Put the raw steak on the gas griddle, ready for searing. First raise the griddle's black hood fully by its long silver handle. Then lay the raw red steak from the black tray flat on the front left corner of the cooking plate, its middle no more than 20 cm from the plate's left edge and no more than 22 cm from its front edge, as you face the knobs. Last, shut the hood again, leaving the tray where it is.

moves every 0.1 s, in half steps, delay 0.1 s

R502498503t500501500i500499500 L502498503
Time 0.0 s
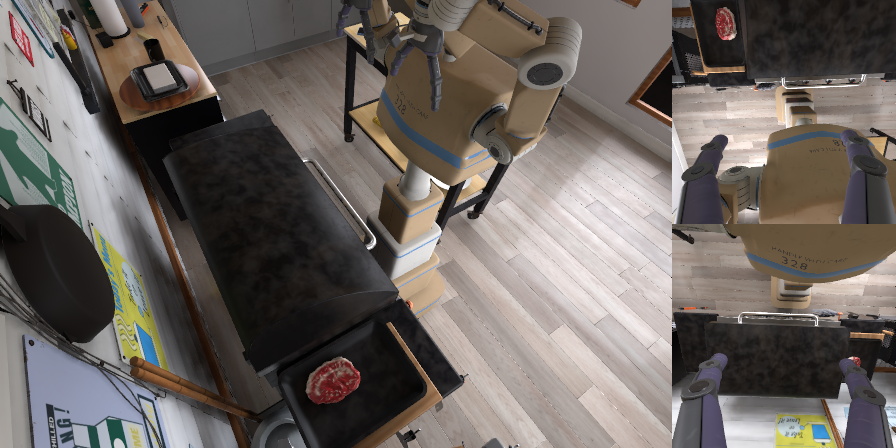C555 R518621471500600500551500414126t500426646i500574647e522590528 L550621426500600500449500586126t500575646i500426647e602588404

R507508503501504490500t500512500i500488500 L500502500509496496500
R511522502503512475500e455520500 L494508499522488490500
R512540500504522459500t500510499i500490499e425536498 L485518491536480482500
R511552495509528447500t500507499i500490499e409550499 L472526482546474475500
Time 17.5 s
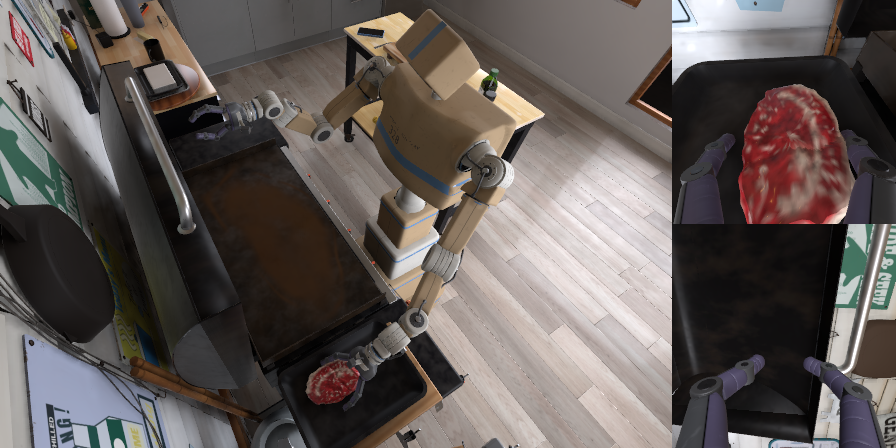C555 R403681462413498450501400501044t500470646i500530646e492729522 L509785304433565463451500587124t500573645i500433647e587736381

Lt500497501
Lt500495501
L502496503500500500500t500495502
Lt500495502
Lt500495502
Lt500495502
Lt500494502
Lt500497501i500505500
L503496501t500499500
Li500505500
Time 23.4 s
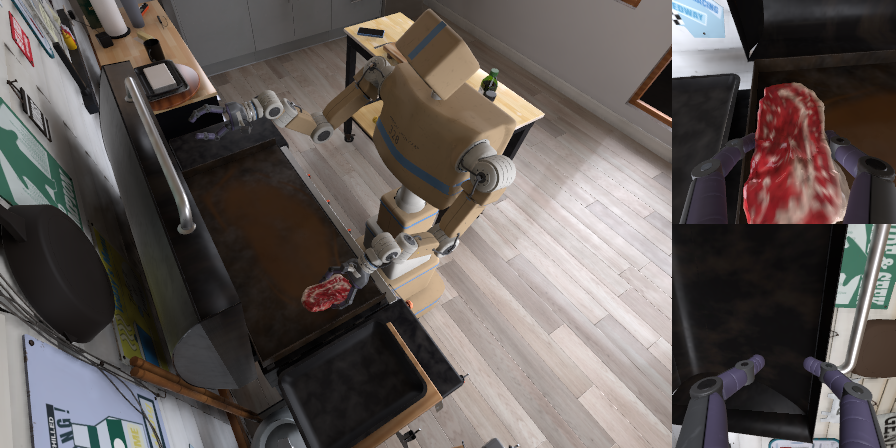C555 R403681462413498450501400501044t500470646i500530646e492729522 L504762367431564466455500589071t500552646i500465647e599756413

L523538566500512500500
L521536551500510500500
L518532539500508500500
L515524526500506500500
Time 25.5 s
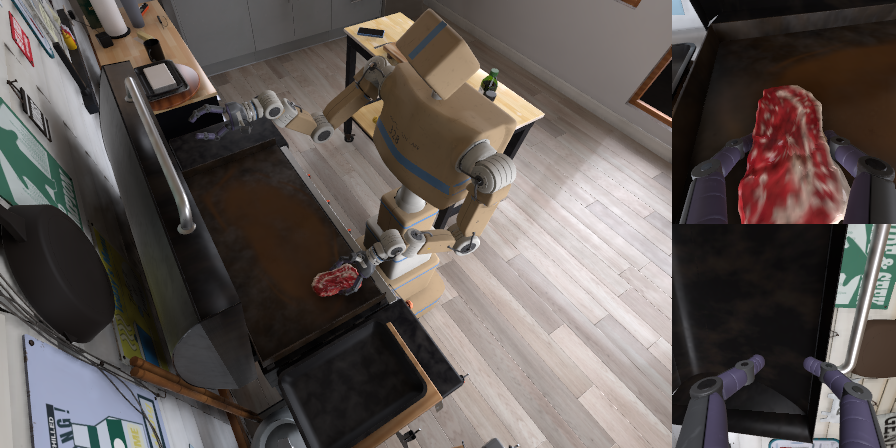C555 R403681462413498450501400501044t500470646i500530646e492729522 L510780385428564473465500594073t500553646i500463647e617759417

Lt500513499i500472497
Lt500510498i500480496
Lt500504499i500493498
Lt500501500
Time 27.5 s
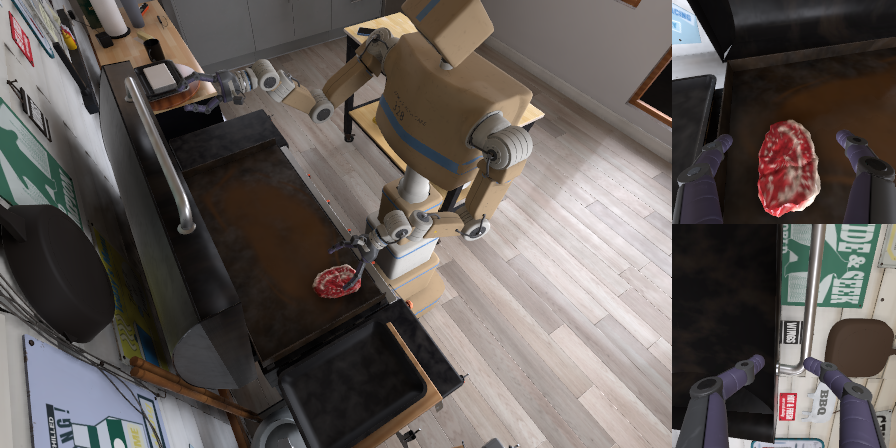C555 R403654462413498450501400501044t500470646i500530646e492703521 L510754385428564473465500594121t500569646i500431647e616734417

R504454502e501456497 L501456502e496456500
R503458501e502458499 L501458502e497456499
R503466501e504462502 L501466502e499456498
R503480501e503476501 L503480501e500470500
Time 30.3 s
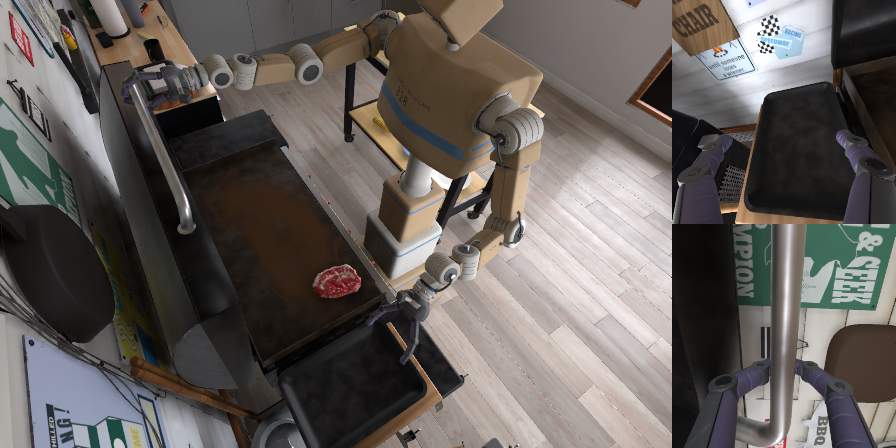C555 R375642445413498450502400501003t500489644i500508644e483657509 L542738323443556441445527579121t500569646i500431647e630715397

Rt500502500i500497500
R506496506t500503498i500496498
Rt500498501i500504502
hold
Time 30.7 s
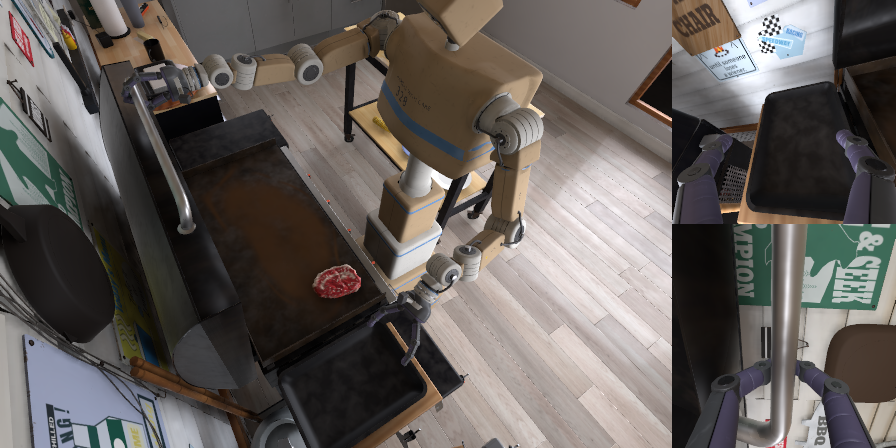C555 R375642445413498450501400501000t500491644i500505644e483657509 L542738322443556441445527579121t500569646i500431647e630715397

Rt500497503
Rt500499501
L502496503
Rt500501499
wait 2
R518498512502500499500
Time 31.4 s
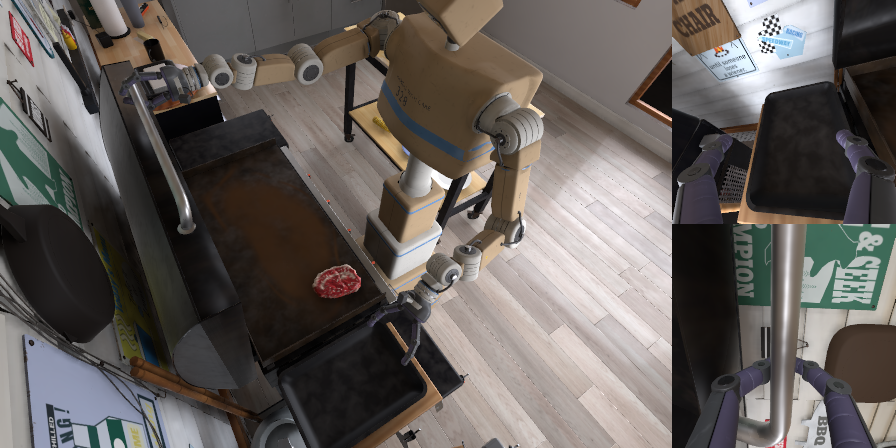C555 R375642445413498450501400501006t500488646i500511647e483657509 L542738322443556441445527579121t500569646i500431647e630715397

R529500519502498496500
R539502527503498493500
R548500533503500493500
R562504536505500492500i500495498 L503496505
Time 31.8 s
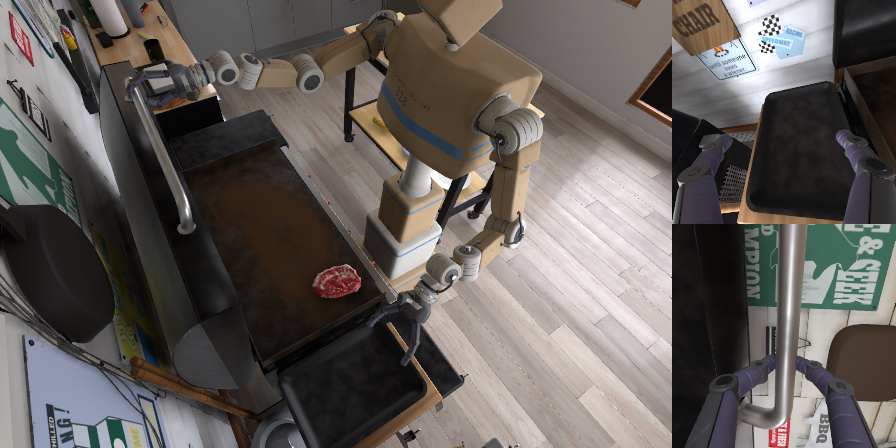C555 R380643448414502449498400499017t500484647i500518649e484666512 L542738322443556441445527579121t500569646i500431647e630715397

R572508542506500491500t500506498i500490496
R570512543505500490500t500502500
R568516542505502490500i500499500
R564520540506502491500t500499500
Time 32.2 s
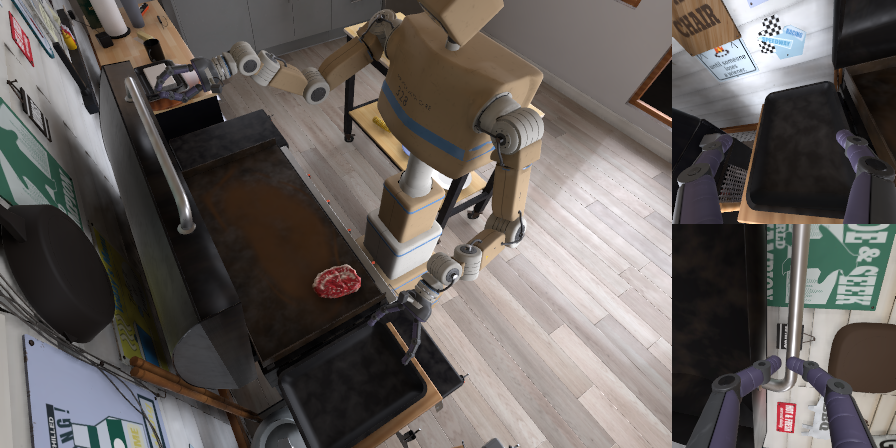C555 R395645456414510450491400495004t500489646i500510646e488681516 L543738323443556441445527579121t500569646i500431647e631715397

R565520541505502492500
R564520540503502493500
R563520538504502495500
R559522536
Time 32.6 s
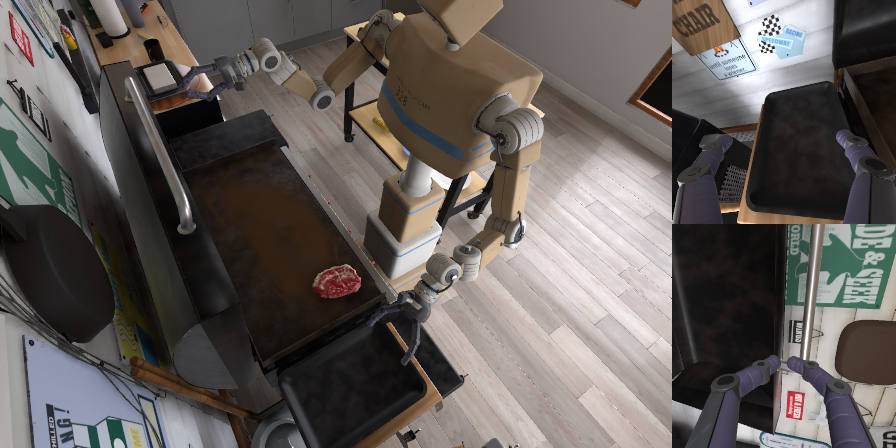C555 R408650464414516452486401492006t500488646i500511647e493691520 L542738323443556441445527579121t500569646i500431647e630715397

R556524535
R552526533498500501500
R551526531497500502500
R552528533498500504500
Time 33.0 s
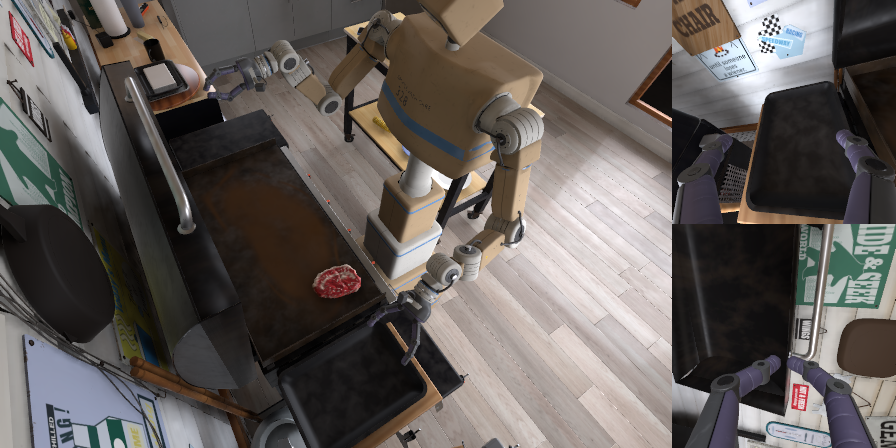C555 R420656471414516452486401492006t500488646i500511647e498700526 L542738323443556441445527579121t500569646i500431647e630715397

R553530535496498505500
R555532534494498509500
R555534534492496510500
R559542536493494512500e569544570
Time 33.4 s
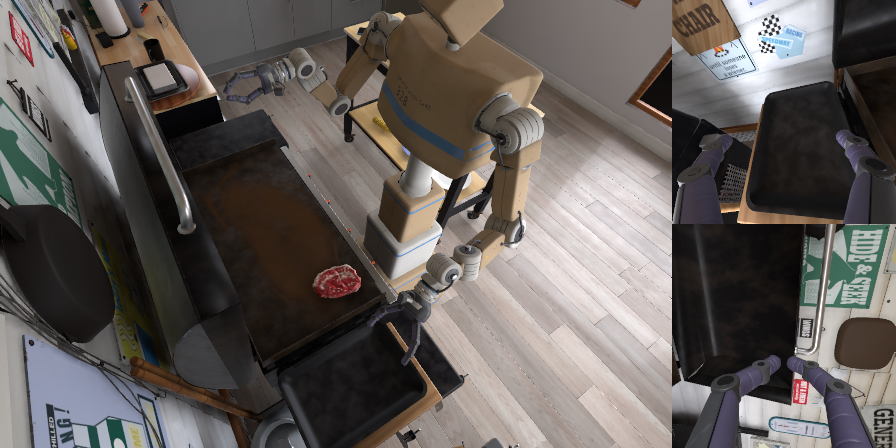C555 R431662477414510451491401495006t500488646i500511647e507709536 L542738323443556441445527579121t500569646i500431647e630715397

R560546537491494513500e581540574
R563550538493492514500e590532587
R563552538491490515500
R565558539491488515500
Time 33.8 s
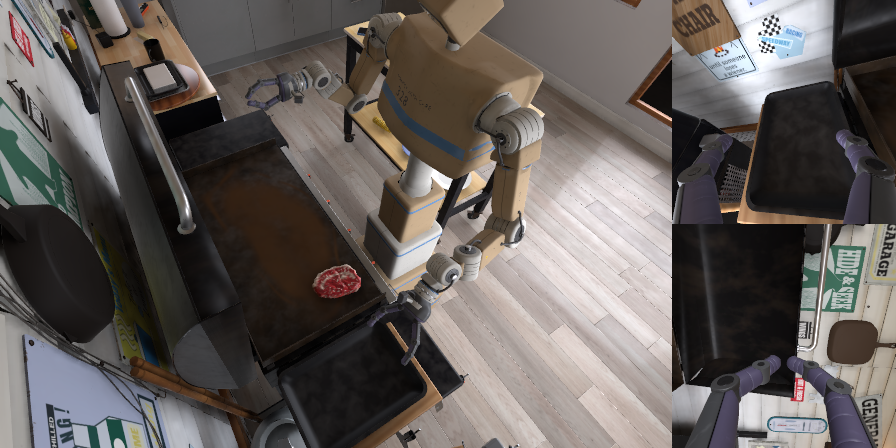C555 R444672484416500446501400500006t500488646i500511647e524717552 L542738323443556441445527579121t500569646i500431647e630715397

R568564539492488517500
R564568537492488517500
R562574536491488515500
R559578536494490513500
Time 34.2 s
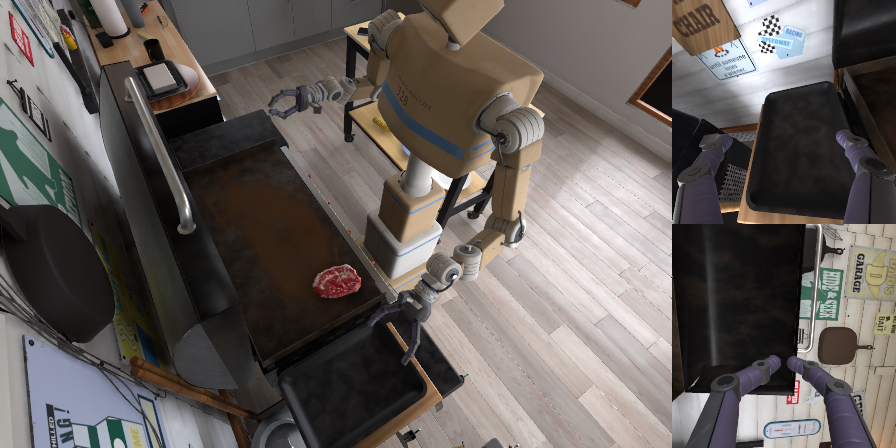C555 R458686492422487439512401507006t500488646i500511647e546717571 L542738323443556441445527579121t500569646i500431647e630715397

R558582534495492510500
R553582530
R548584526500496500500t500505500i500495500
R543586522
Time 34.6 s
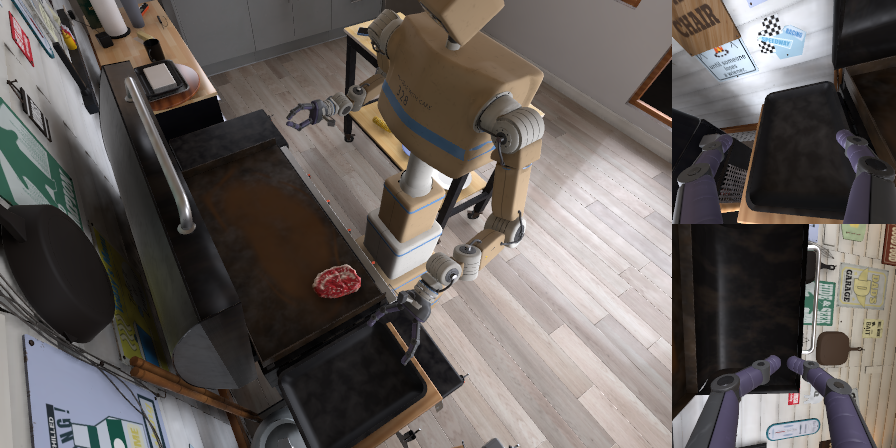C555 R469704498426481436517402510006t500488646i500511647e562710581 L542738323443556441445527579121t500569646i500431647e630715397

R539588520502500496500t500505500i500494500
R532590517505502492500t500502499i500496498
R529592515506504491500t500509496i500486493
R526596514505504490500t500511495i500483492
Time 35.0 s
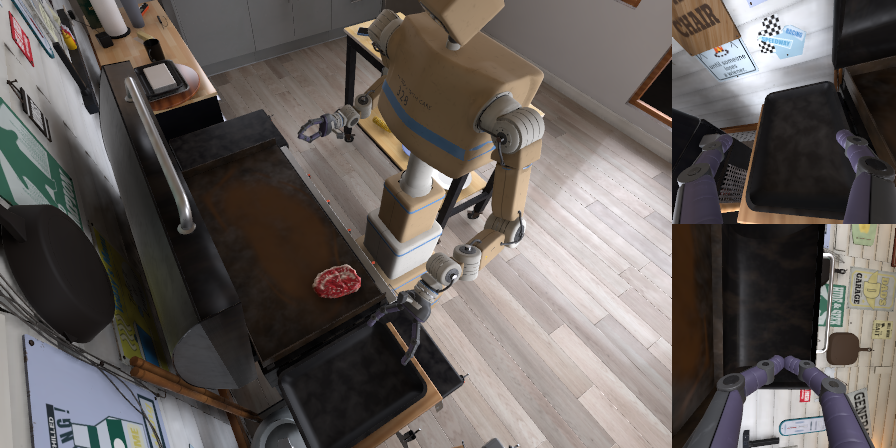C555 R477723502425485435513401507000t500493646i500506647e569708581 L542738323443556441445527579121t500569646i500431647e630715397

R523594514505504490500t500504499i500494498
R520590513505506490500t500502499i500496498
R518588512505506490500i500496498
R515582512505506490500
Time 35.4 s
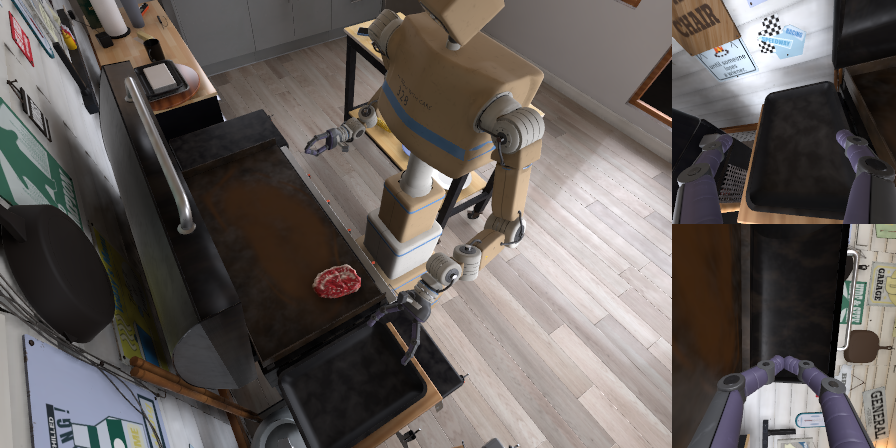C555 R481744505422493438506400504000t500493646i500506647e571709577 L542738323443556441445527579121t500569646i500431647e630715397

R514574510505506490500
R511568510506504491500t500502499
R510558508506504491500
R507550507505504492500i500496498
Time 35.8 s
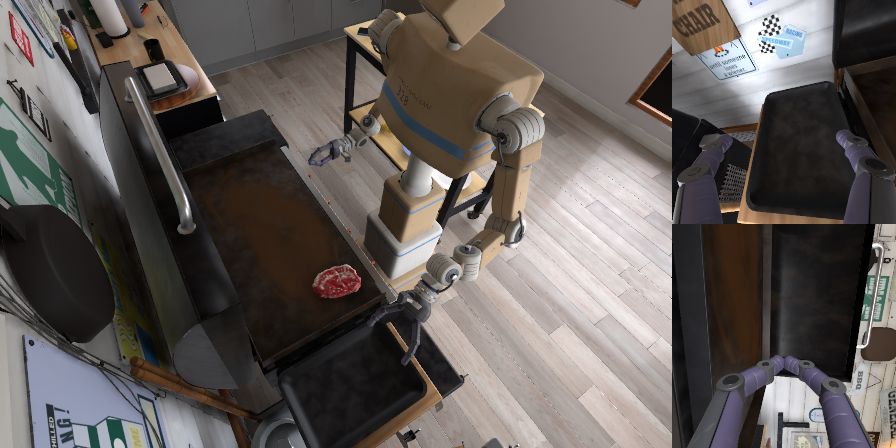C555 R484759506420500440500400500000t500493646i500506646e570712571 L542738323443556441445527579121t500569646i500431647e630715397

R506542506503502493500
R503534505503502493500
R502526503
R502520503502502496500
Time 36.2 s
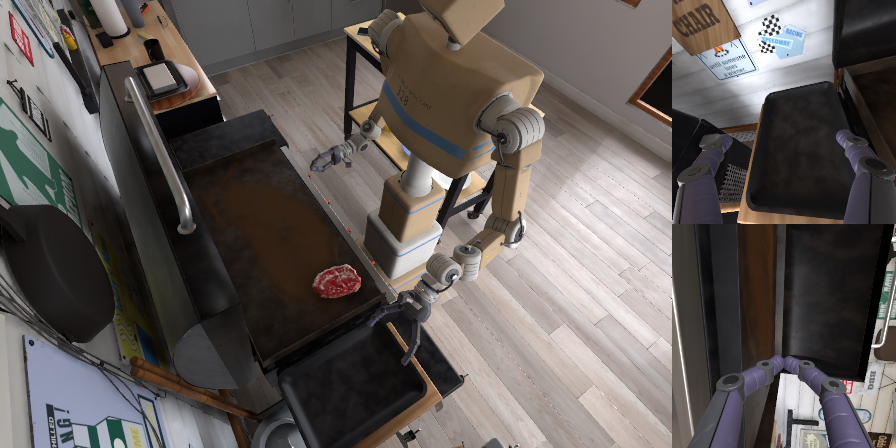C555 R485768507419505442495400498000t500493646i500506646e569714568 L542738323443556441445527579121t500569646i500431647e630715397

R502516503
R502514503
R502512503502500499500
R505512504502500496500
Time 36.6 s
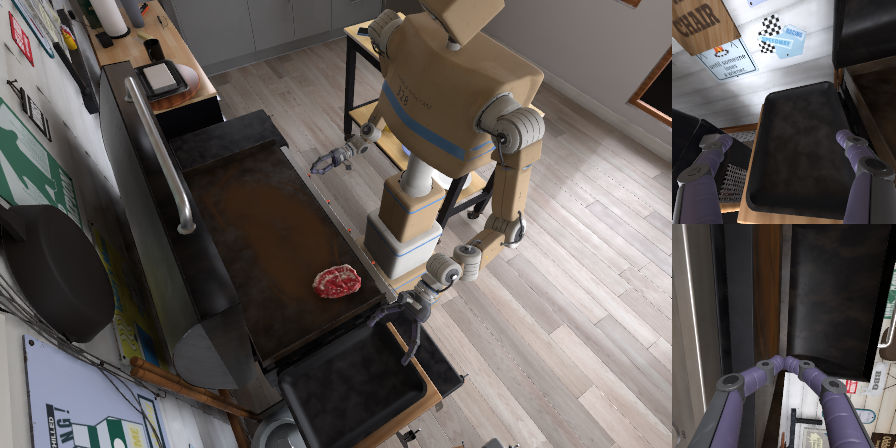C555 R485772507418507443494400497000t500493646i500506646e567715566 L542738323443556441445527579121t500569646i500431647e630715397

R506512506
R507512507
R507512507502502499500t500502499i500497499
R509516506t500495500i500504500
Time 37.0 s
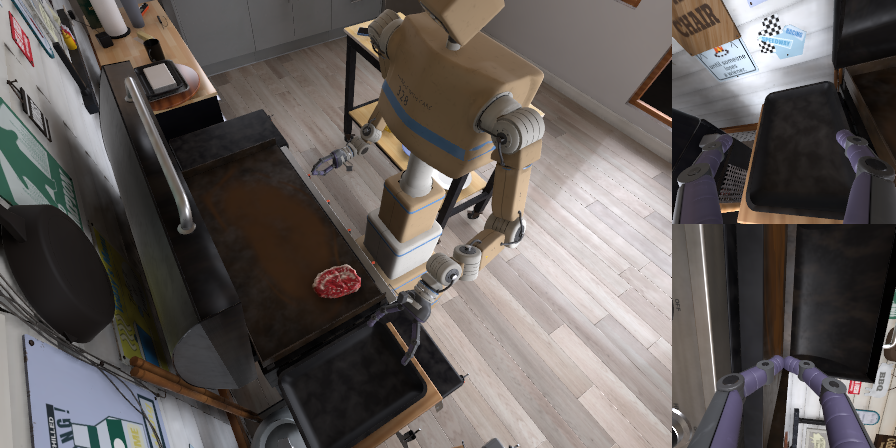C555 R486775508418509443492400496000t500493646i500506646e567716565 L542738323443556441445527579121t500569646i500431647e630715397

R509516506501502497500t500484501i500516501
R506510506501500497500t500483500i500523500
Rt500483500i500520500
hold
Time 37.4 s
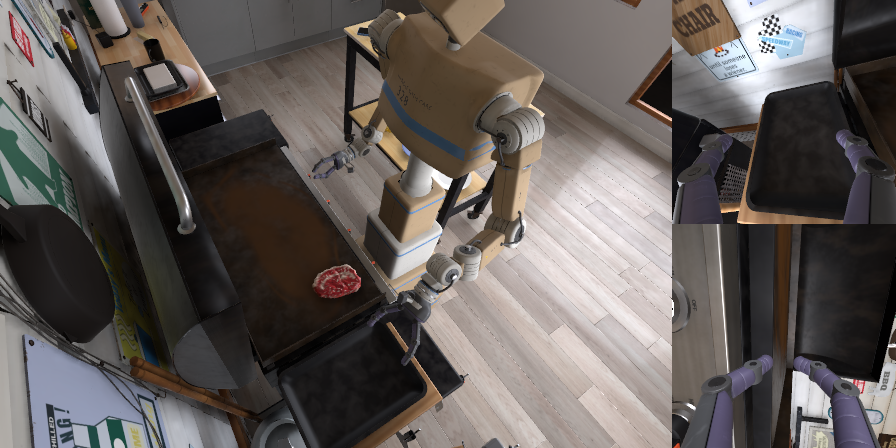C555 R487778509418511444491401495029t500477646i500523647e567716564 L542738323443556441445527579121t500569646i500431647e630715397

Ri500505500
R498496501t500501500i500499500
R492486495498500501500t500506499i500492499
R481472489498500504500t500503500i500497500
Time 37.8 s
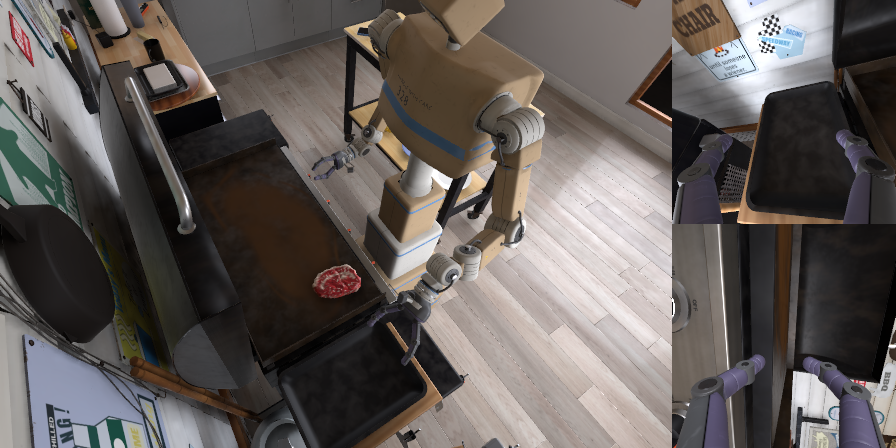C555 R487778509418511444491401495041t500471646i500529647e567716564 L542738323443556441445527579121t500569646i500431647e630715397

R465458480498500504500t500506499i500492498
R448448471496502505500t500499500i500501500
R438440466496502505500
R432432461497502507500
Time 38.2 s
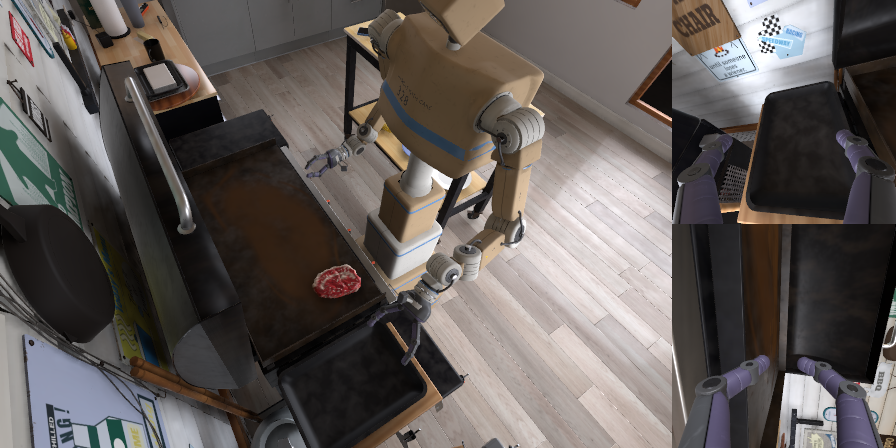C555 R478769504417507444494400497033t500475646i500524646e566716564 L542738323443556441445527579121t500569646i500431647e630715397

R432428461497500507500
R432426461496500505500
R434424464496502505500
R435422466496502505500
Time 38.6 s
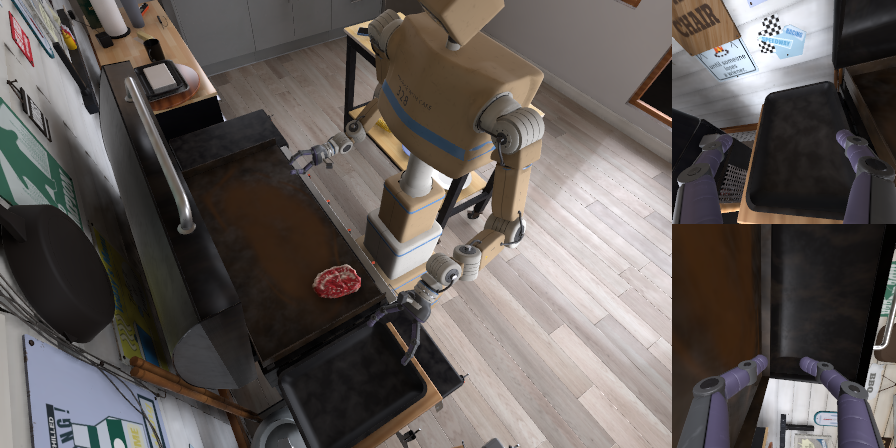C555 R463754495417503444497400499036t500473646i500526646e560718562 L542738323443556441445527579121t500569646i500431647e630715397

R438420466498502504500
R439420465498502504500
R441418467
R441414467498500504500
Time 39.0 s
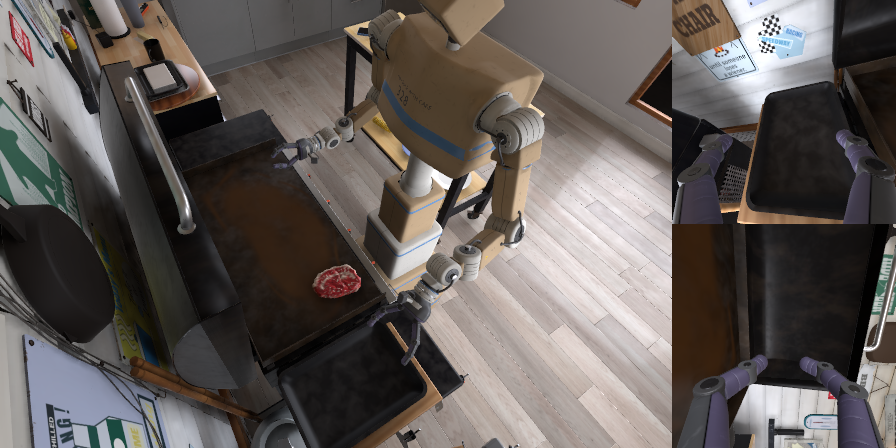C555 R450738487416499446500400501036t500473646i500526646e553720558 L542738323443556441445527579121t500569646i500431647e630715397

R443414470498500504500
R443410470
R446410471498502501500
R448410471499502503500
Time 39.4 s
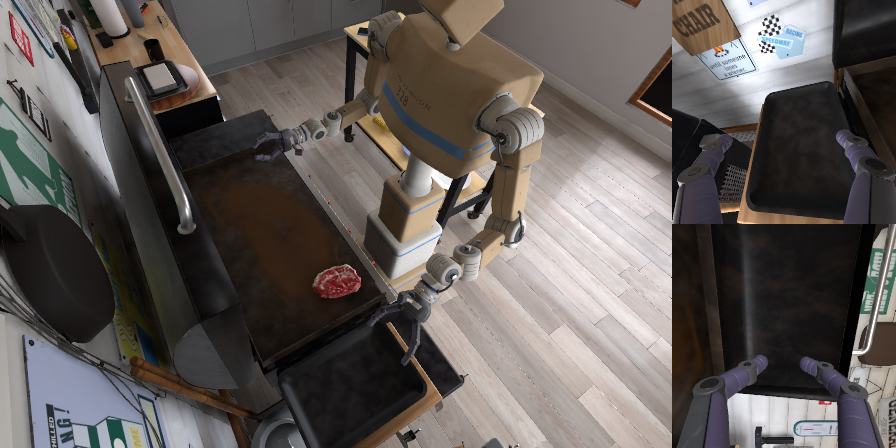C555 R437720480416497446502400502036t500473646i500526646e543721553 L542738323443556441445527579121t500569646i500431647e630715397

R449408473499502503500
R450408475498502501500
R452404474498502501500
R453404475
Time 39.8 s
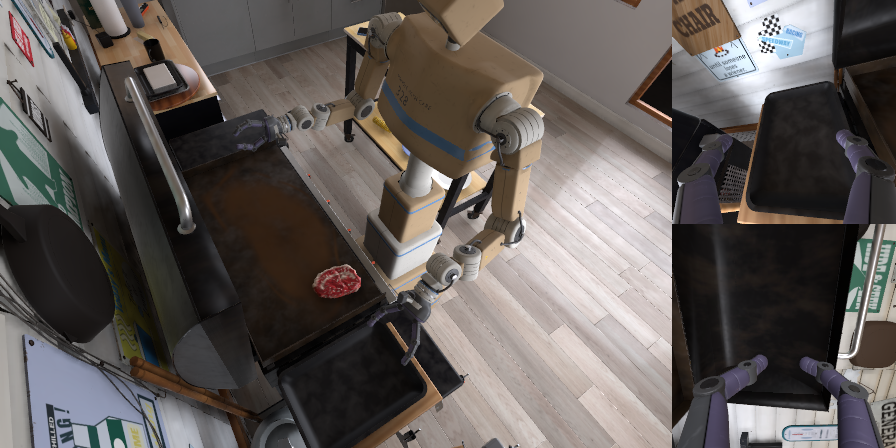C555 R426701474415495447504400503036t500473646i500526646e531720545 L542738323443556441445527579121t500569646i500431647e630715397

R456404476
R457402478
R457402478500502500500
R458404479
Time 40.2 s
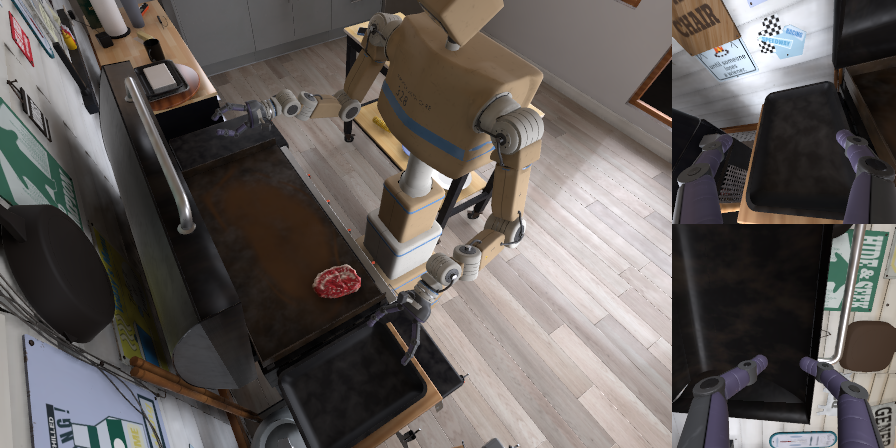C555 R416681468415495448504400503036t500473646i500526646e517715537 L542738323443556441445527579121t500569646i500431647e630715397

R459402477500502500500
R457400478
R456404476500502500500
R452406477
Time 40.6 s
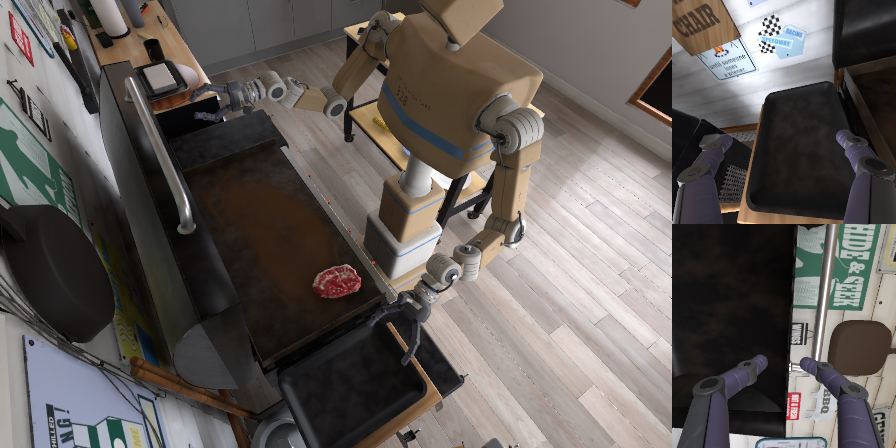C555 R406661463414495449504400503036t500473646i500526646e503704528 L542738323443556441445527579121t500569646i500431647e630715397

R449418473502502499500
R447432473
R446450471
R443464470
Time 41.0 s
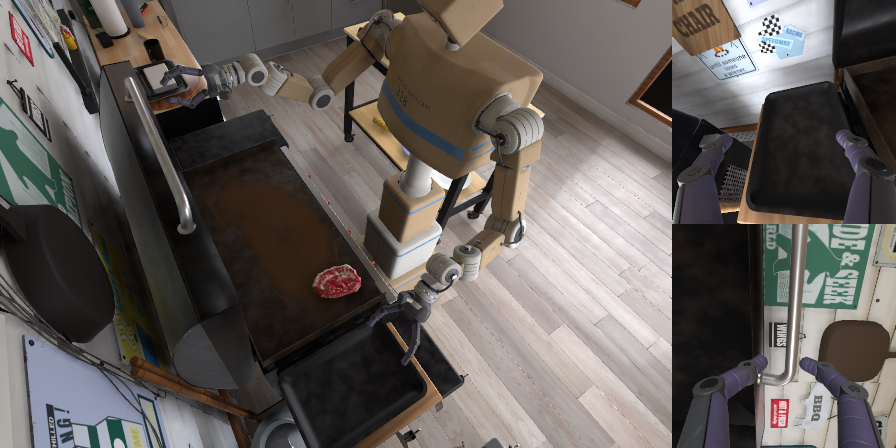C555 R395645456414496450503400502036t500473646i500526646e492689519 L542738323443556441445527579121t500569646i500431647e630715397

R442480469t500503499i500495499
R442492469t500499500i500501500
R446496471t500503500i500496500
R453498475t500499501i500502501
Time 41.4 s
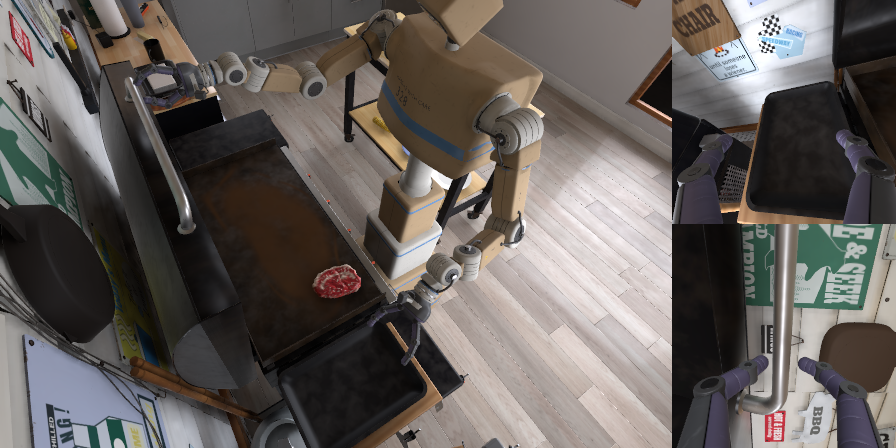C555 R382641449414496450503400502034t500474645i500524646e486674513 L542738323443556441445527579121t500569646i500431647e630715397

R469500485
R482500495t500504500i500496500
R493500500t500505500i500495500
R499500503t500505500i500495500
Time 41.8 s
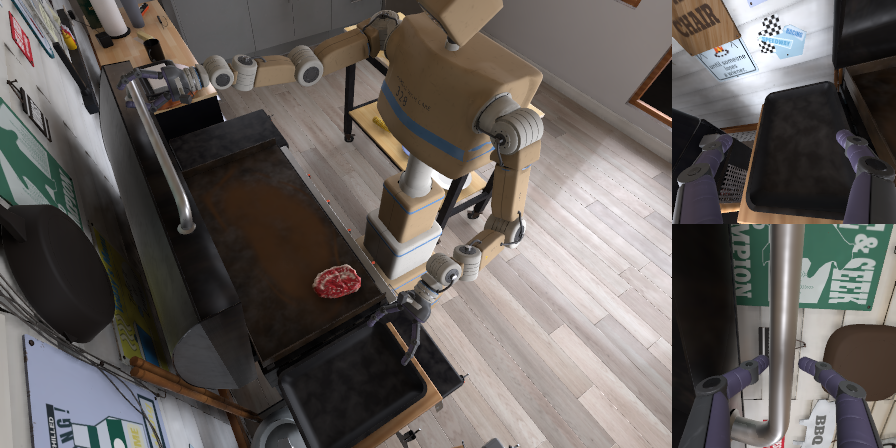C555 R375641445414496450504400502030t500476646i500523646e483659510 L542738323443556441445527579121t500569646i500431647e630715397

Rt500505500i500495500
Rt500505500i500495500
R511498510t500505500i500495500
R521498515501500497500t500505500i500495500
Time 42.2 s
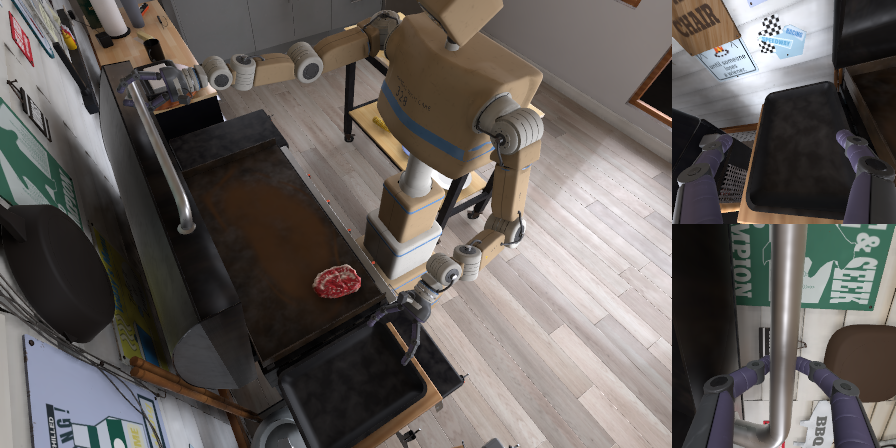C555 R375642444414496450503400502018t500483646i500517647e483655509 L542738323443556441445527579121t500569646i500431647e630715397

R527500520t500505500i500495500
R532502524t500505500i500495500
R538500526502500499500t500500499i500495500
R545500528t500507497i500492496
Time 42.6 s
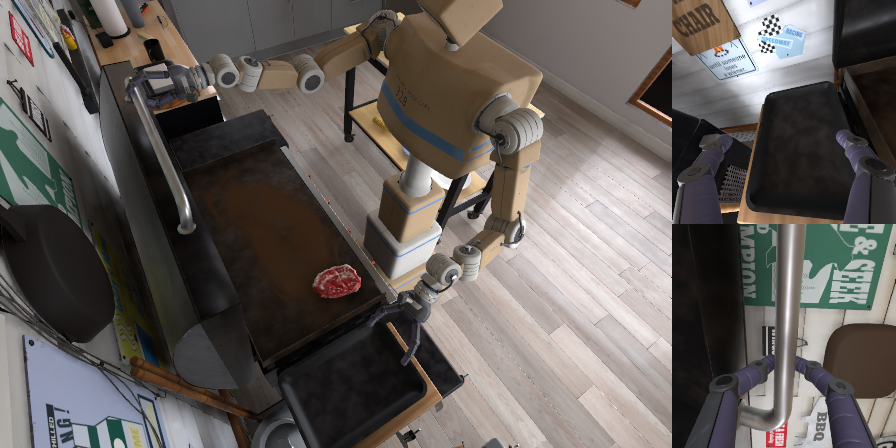C555 R379643447414498450502400501015t500484648i500516648e484667511 L542738322443556441445527579121t500569646i500431647e630715397

R551502531502500496500t500516493i500476488
R551508531t500523489i500466480
R545508528502500496500t500515492i500478488
R540510524504500495500t500515493i500480489
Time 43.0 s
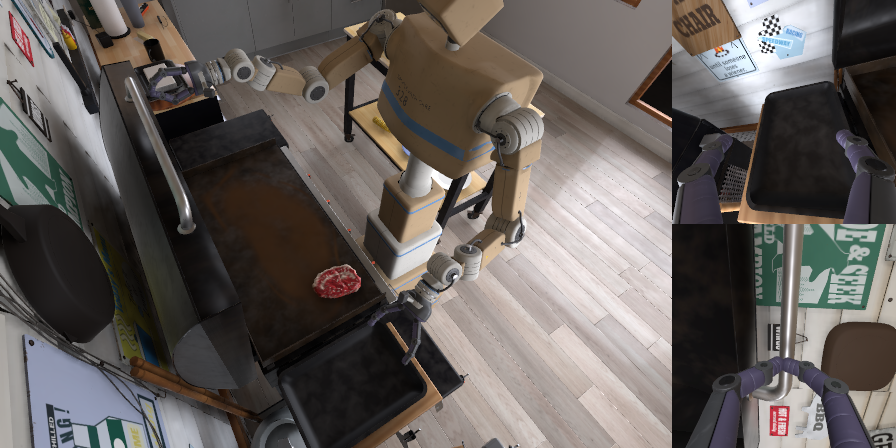C555 R390644453414501450499400500000t500493643i500504642e487679515 L543737323443556441445527579121t500569646i500431647e631715397

R528506518502500496500t500499503i500503504
R514500510i500502504
Rt500502501i500500502
Rt500504498i500495498
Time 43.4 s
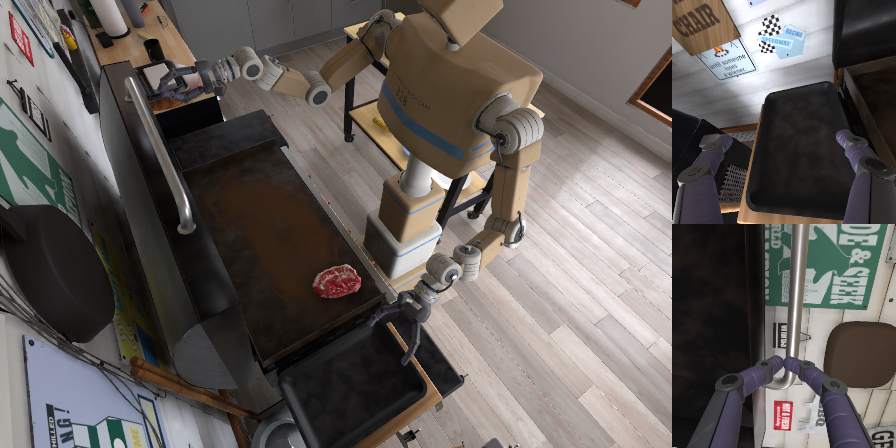C555 R394645456414503450497400498000t500492646i500507647e489684517 L542738323443556441445527579121t500569646i500431647e630715397

Rt500506497i500492496
Rt500498499i500500498
R499496503t500486500i500513500
R497496502498500501500t500482501i500520501
R496494500t500485501
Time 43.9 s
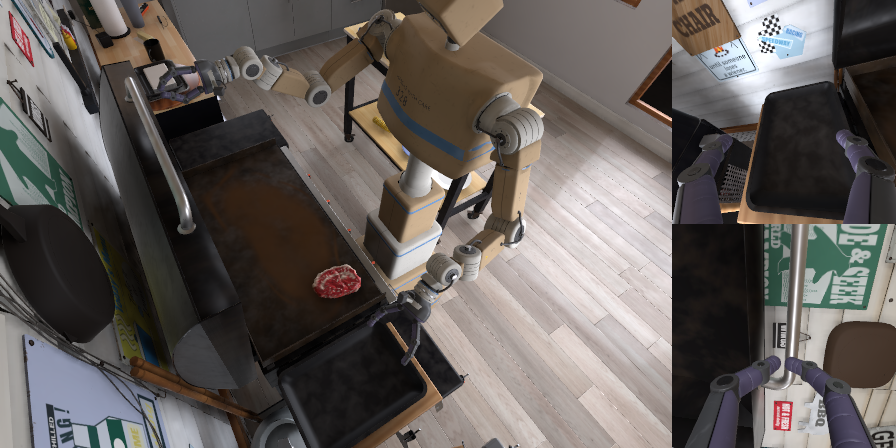C555 R394645456414503450497400498011t500484646i500512645e489684517 L542738323443556441445527579121t500569646i500431647e630715397

R494494499498500504500t500492500i500511501
R494494499
R493494500498500504500
R492492498
